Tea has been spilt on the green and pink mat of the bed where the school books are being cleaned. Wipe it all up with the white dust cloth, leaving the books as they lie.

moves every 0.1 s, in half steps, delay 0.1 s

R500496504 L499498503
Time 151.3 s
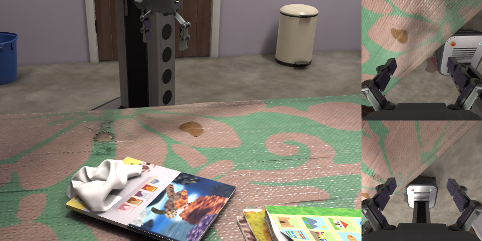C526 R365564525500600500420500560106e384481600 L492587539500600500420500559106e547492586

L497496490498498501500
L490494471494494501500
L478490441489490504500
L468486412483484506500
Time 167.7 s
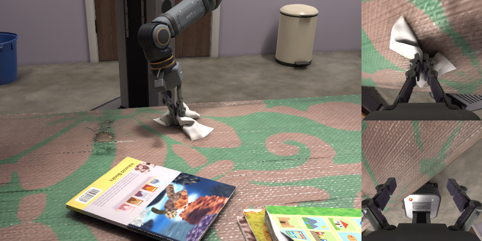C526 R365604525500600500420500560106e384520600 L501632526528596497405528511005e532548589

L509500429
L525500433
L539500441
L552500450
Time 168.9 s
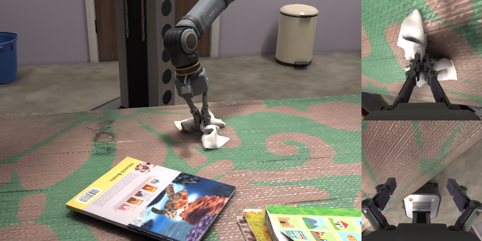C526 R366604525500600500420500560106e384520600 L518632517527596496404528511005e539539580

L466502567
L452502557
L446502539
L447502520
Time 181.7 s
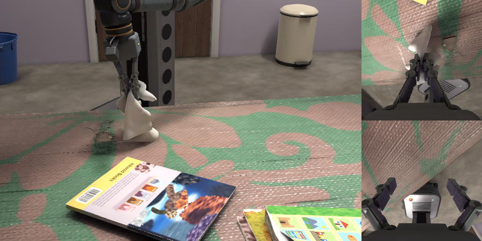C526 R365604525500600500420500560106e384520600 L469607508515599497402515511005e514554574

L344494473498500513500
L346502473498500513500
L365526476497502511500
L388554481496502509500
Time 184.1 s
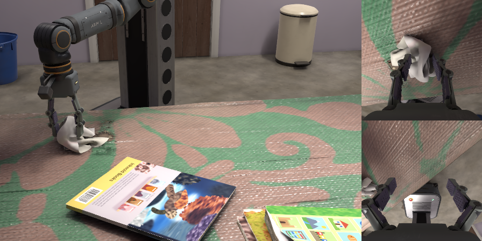C526 R365604525500600500420500560106e384520600 L432628501505600496401506511050e473557571

L500452512500500500540
L502420520500500500540
L505394527500500500529
L505376532
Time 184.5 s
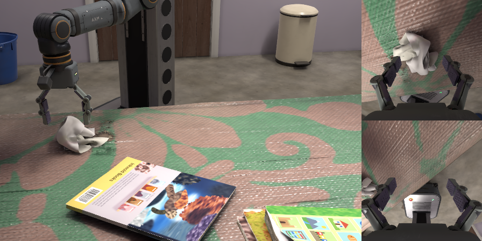C526 R365604525500600500420500560106e384520600 L432619503505600496401505512104e475558573

L506372534
L504388530
L504412523
L502444515
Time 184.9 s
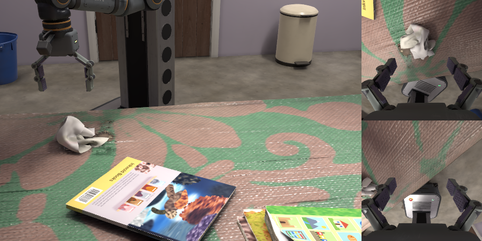C526 R365604525500600500420500560106e384520600 L433603507504600495401505512106e477559575

hold
hold
hold
hold
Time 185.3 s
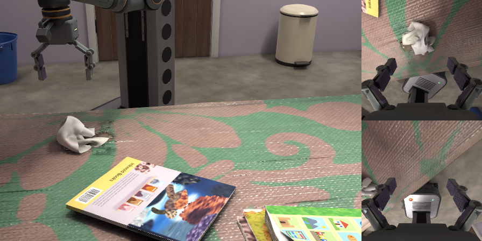C526 R365604525500600500420500560106e384520600 L433598508505600496401505512106e477559575

hold
hold
hold
hold
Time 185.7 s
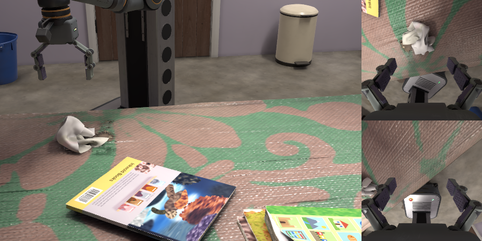C526 R365604525500600500420500560106e384520600 L433598508505600496401505512106e477559575

hold
hold
hold
hold
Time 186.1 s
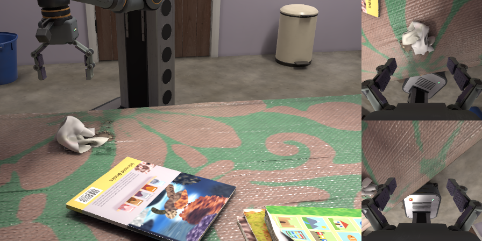C526 R365604525500600500420500560106e384520600 L433598508505600496401505512106e477559575

hold
hold
hold
hold
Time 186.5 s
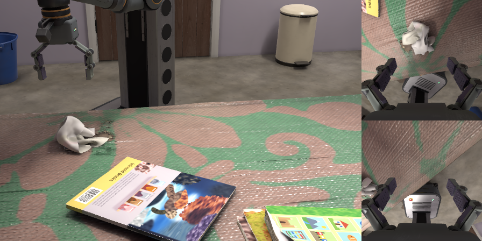C526 R365604525500600500420500560106e384520600 L433598508505600496401505512106e477559575

hold
hold
hold
hold
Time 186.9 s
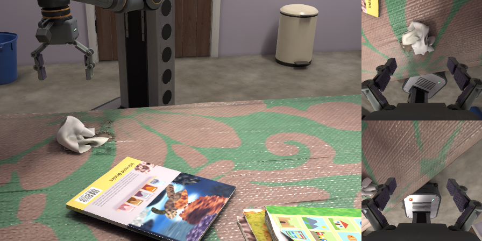C526 R365604525500600500420500560106e384520600 L433598508505600496401505512106e477559575

done
